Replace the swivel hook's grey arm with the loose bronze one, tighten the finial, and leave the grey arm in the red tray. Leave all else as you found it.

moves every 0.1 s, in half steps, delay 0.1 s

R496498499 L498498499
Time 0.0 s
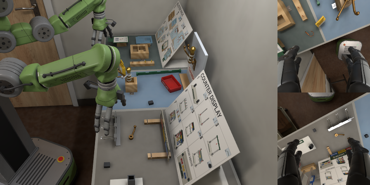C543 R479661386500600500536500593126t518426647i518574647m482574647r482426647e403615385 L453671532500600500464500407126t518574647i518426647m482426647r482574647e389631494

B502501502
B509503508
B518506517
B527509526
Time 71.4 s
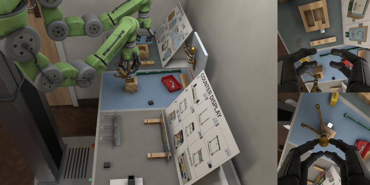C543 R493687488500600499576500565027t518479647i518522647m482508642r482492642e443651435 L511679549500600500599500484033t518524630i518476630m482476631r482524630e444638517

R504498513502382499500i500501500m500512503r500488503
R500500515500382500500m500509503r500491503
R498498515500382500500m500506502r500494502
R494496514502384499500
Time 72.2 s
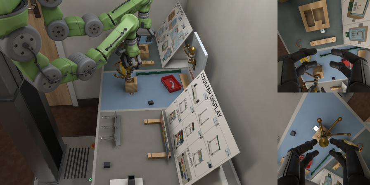C543 R493687494500600500424500565032t518476647i518524647m482523647r482477647e444644438 L511679549500600500599500484033t518524630i518476630m482476631r482524630e444638517

R480498502500382500500
R480498497500382500500
R481500493500384500500
R483500490500382500500
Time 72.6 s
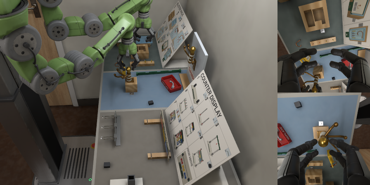C543 R489687495500600500401500483032t518476647i518524647m482524647r482476647e441641437 L511679549500600500599500484033t518524630i518476630m482476631r482524630e444638517

R484498488500382500500
R487498485500384500500
R491498482500384500500
R494498479500382500500
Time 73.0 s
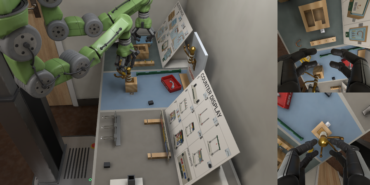C543 R487687493500600500449500414032t518476647i518524647m482524647r482476647e438638434 L511679549500600500599500484033t518524630i518476630m482476631r482524630e444638517

R496498480500382500500
R501500481500382500500
R505500482500386500500
R506498486500404500500
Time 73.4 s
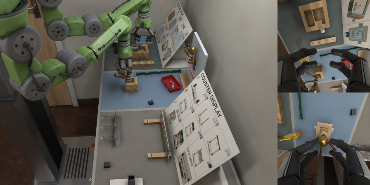C543 R486687489500600500543500410032t518476647i518524647m482524647r482476647e436634430 L511679549500600500599500484033t518524630i518476630m482476631r482524630e444638517

R505498488500428500500
R502498493500460500500
hold
hold
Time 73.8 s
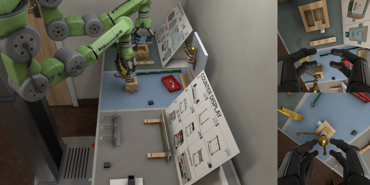C543 R487687487500600500577500436032t518476647i518524647m482524647r482476647e437632430 L511679549500600500599500484033t518524630i518476630m482476631r482524630e444638517

R498498501500498500500t500503500i500497500m500497500r500503500
Rt500508500i500491500m500492500r500508500
R498498501500498500500t500502499i500497499m500498499r500503499
Rt500506498i500489497m500490497r500510497
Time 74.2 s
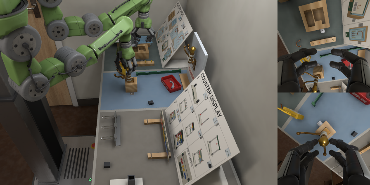C543 R487687488500600500578500438026t518479647i518521647m482521647r482479647e437632430 L511679549500600500599500484033t518524630i518476630m482476631r482524630e444638517

Rt500512495i500481492m500483493r500517493e499490498
R498498499502502499500t500517493i500475489m500478490r500522490
R496498499501516498500i500477490m500485493r500515493
R494498502499538498500t500518494i500475490m500489496r500511496
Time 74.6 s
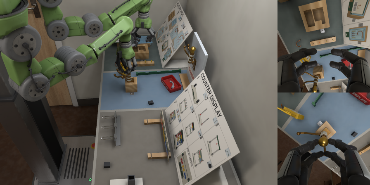C543 R487687488500600500578500438021t518481646i518518646m482506641r482494641e437632430 L511679549500600500599500484033t518524630i518476630m482476631r482524630e444638517

R492498507500572500500
R491498513500602500500t501517494
R492498515500618500500i500474489m500489495e504512513
R496498516500620500500e506508513
